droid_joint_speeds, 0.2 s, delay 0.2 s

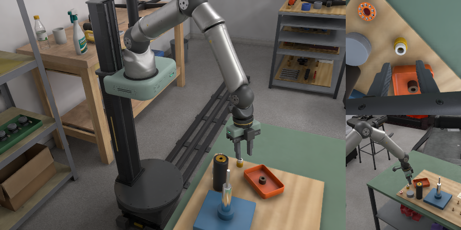R joints 16 53 -8 90 7 28 13, 603 -230 80, 13 -10 -99, 63 77 0, 38. Torso joints 577. Base. Camera 780 -1072 801, -40 74 -54, 89 45 -5

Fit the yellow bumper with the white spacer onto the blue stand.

[-0.01, 0.01, 0.00, 0.01, 0.00, -0.01, 0.00, 0.65, 0.000, 0.000, 0.000, 0.00]
